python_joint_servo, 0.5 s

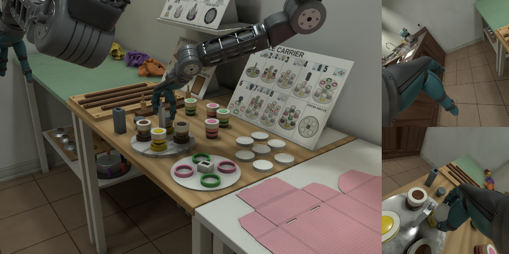R joints -7 24 -30 89 -16 -47 61, 425 -236 82, 0 0 -100, 97 -26 0, 50, tips 15 12 125, 23 76 125, 6 77 125, -10 43 56. L joints 28 15 -32 82 9 -66 31, 632 148 282, 0 0 -100, -100 0 0, 96, tips 15 12 123, 21 -106 124, 4 -106 125, -13 -107 122. Torso joints 768. Base. Camera -246 750 551, 46 -79 -40, -87 -50 -1
right.servo_j([-0.121, 0.418, -0.515, 1.550, -0.273, -0.829, 1.060])
right.gripper.move(0.050)
right.move_thumb(0.015, 0.012, 0.125)
right.move_index(0.023, 0.076, 0.125)
right.move_middle(0.006, 0.077, 0.125)
right.move_ring(-0.010, 0.043, 0.056)
left.servo_j([0.488, 0.266, -0.561, 1.424, 0.149, -1.151, 0.540])
left.gripper.move(0.096)
left.move_thumb(0.015, 0.012, 0.123)
left.move_index(0.021, -0.106, 0.124)
left.move_middle(0.004, -0.106, 0.125)
left.move_ring(-0.013, -0.107, 0.122)
torso.move(0.768)
base.move(0.000, 0.000, 0.000)

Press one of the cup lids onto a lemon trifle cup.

right.servo_j([-0.122, 0.406, -0.516, 1.515, -0.293, -0.802, 1.073])
right.gripper.move(0.035)
right.move_thumb(0.017, 0.040, 0.120)
right.move_index(0.023, 0.064, 0.123)
right.move_middle(0.005, 0.063, 0.122)
left.servo_j([0.486, 0.267, -0.560, 1.426, 0.150, -1.153, 0.540])
